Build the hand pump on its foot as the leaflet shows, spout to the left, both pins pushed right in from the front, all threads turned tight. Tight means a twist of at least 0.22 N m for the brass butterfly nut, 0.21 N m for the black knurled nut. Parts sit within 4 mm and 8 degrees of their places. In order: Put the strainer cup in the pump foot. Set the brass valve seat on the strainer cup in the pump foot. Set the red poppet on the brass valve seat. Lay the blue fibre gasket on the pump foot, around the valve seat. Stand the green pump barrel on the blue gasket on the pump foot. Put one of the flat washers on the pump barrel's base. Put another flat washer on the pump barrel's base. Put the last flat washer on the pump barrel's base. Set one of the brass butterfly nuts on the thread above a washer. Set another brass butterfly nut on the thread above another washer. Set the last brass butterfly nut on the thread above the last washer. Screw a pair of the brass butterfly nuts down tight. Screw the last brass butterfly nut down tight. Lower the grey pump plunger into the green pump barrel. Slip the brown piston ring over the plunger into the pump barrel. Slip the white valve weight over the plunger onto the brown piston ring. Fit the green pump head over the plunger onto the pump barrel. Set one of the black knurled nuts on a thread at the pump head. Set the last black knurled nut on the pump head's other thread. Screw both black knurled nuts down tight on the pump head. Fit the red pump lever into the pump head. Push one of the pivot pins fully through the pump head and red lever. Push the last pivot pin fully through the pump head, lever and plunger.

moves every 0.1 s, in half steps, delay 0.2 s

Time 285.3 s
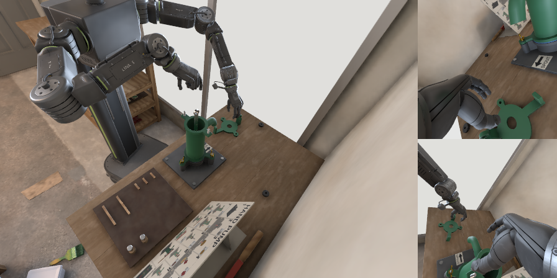C551 R489618408506599514600494498042t512502605i512577606m506536562r492534555l482533550e407593354 L541680443500600500450500586042t513488604i520433605m505434605r492466556l482467550e498600522

hold
hold
R511528513494494499500t500505500i500495500 L520506518
R526558527488486497500t500510500i500490500 L541514537
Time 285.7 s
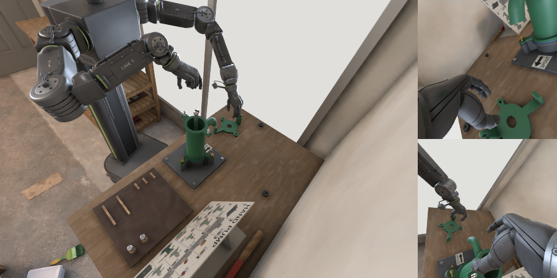C551 R488618409506599514600494498042t512502605i512577606m506536562r492534555l482533550e407593354 L541680444500600500450500586042t513488604i520433605m505434605r492466556l482467550e498600522

R540588539480480498500t500511500i500489500 L567522557
R549604547479478497500t500510500i500489500 L577530563
R553612549477476496500t500508500i500495500 L564542553
R553614549475474495500t500502500i500495500e559544546 L542550536500500500500
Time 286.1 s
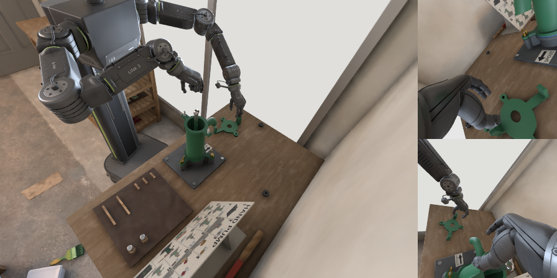C551 R492625412506599509600493504030t512510605i512568606m506536562r492534555l482533550e411596356 L547682448500600500450500586042t513488604i520433605m505434605r492466556l482467550e498604523

R551614548475474495500t500502500i500497500e557544549 L518538517
R548614549475474495500t501502499i501495499e559544557 L503520506
R548616549475474495500t502515497i502485496m500500499r500500499l500500499e554548559
R551616548475474495500t500502500i500497500m500500501r500500501l501500500e554548566
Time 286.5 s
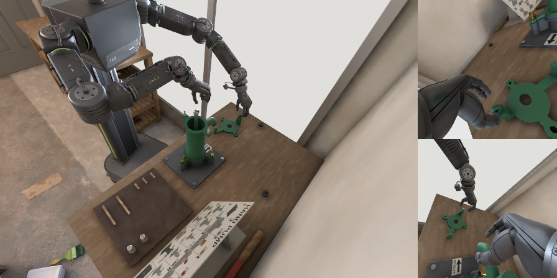C551 R502644419507600496598494520021t512516605i512562606m506536562r492534555l482533550e421603363 L556690455499600500450500586042t513488604i520433605m505434605r492466556l482467550e496613522

R551616548475474495500t501509498i501492498m500500499r500500499l500500499e551548571 L497498501
R551616548475474495500t499494501i499508502m500500501r500500501l500500501
R551616548475474495500
R549614547477476496500
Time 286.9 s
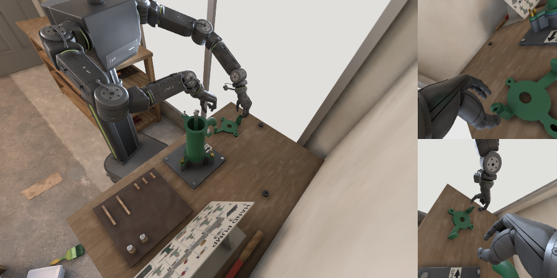C551 R511664427511598483594496535010t513523604i513554604m506536562r492534555l482533550e430611373 L556690456500600500450500586042t513488604i520433605m505434605r492466556l482467550e496614521

R537606535481480496500
R524592526489486496500
R512562511
hold
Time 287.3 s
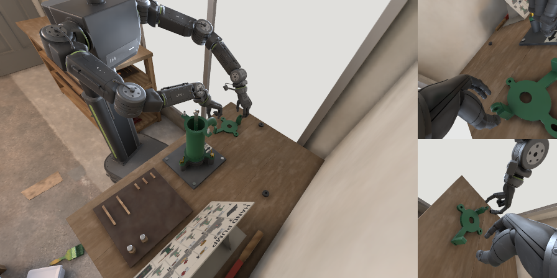C551 R519683434515595472588500548017t512519604i513560605m506536562r492534556l482533551e438619388 L556691456500600500449500586042t513488604i520433605m505434605r492466556l482467550e496614521

R498510499
hold
hold
hold
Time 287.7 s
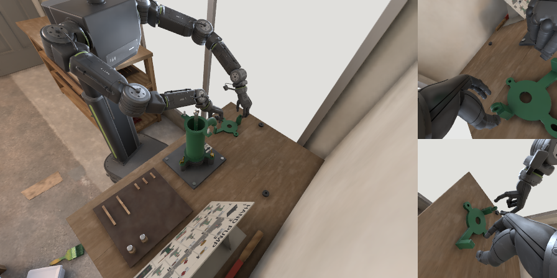C551 R521691435517594471586500551017t512518604i513560605m506536562r492534556l482533551e438624392 L556690456500600500450500586042t513488604i520433605m505434605r492466556l482467550e496614521

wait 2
R497496498 L494496499
hold
L494496499
hold
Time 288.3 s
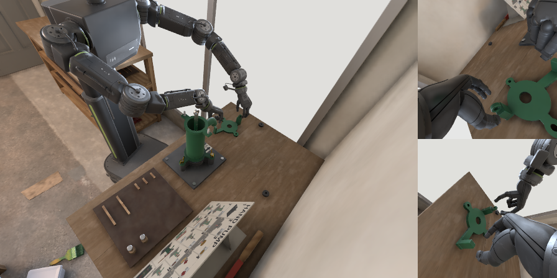C551 R521691436517594471586500551017t512518604i513560605m506536562r492534556l482533551e438624392 L556690456500600500450500586042t513488604i520433605m505434605r492466556l482467550e496614521

L497496498
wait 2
R496518500 L497516501
R496534500e503512518 L501534503
R496544500 L498546503
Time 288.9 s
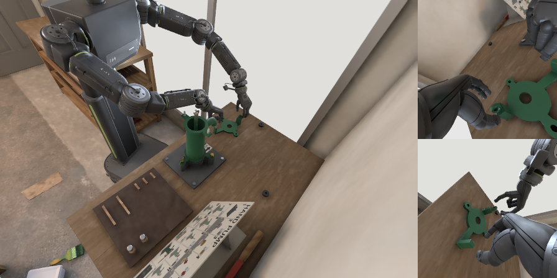C551 R521691435517594471586500551017t512518604i513560605m506536562r492534556l482533551e438624392 L556690455500600500450500586042t513488604i520433605m505434605r492466556l482467550e496614521

R497542501 L497544501
R496538500 L496540500
R496534500 L496534500
R496524500 L496522500
